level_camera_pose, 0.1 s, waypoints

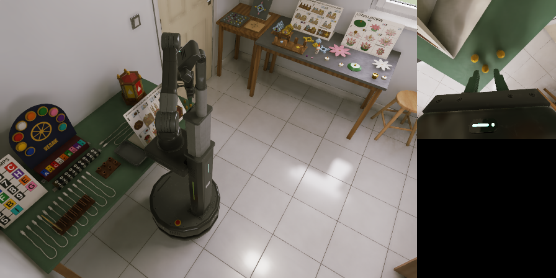R -124 1418 1493, 0 100 0, -18 0 98, 33. Base. Camera 1469, 1 78 62, 100 -1 0
R469855623500600500482500598033 B500500500

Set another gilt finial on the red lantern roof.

R470861623 B500501500
